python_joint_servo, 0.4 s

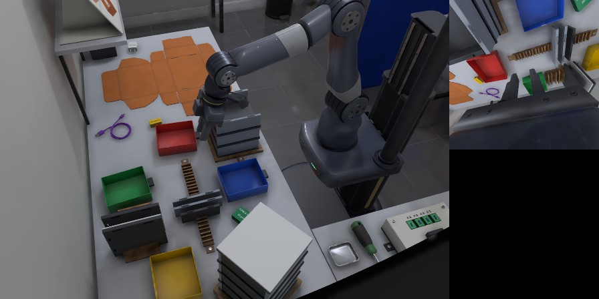R joints -8 24 75 -3 65 7, 569 66 193, 29 0 -96, -3 100 -1, 26. Torso joints 390. Base. Camera 686 800 969, -16 -64 -76, -97 25 -1
arm.servo_j([-0.145, 0.423, 1.304, -0.044, 1.126, 0.123])
arm.gripper.move(0.026)
torso.move(0.390)
base.move(0.000, 0.000, 0.000)

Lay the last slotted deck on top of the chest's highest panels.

arm.servo_j([-0.290, 0.566, 1.180, -0.118, 1.006, 0.293])
